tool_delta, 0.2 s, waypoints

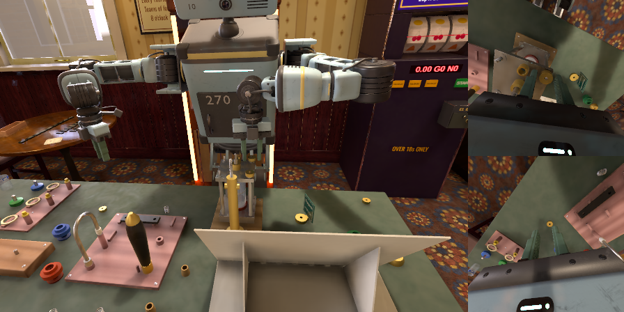R -466 384 758, 0 100 0, 78 0 -63, 26. L 39 378 699, 0 100 0, 100 0 3, 35. Base. Camera 1346, -2 47 88, 100 5 0

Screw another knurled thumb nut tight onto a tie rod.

R500500500 L500500500500500500465
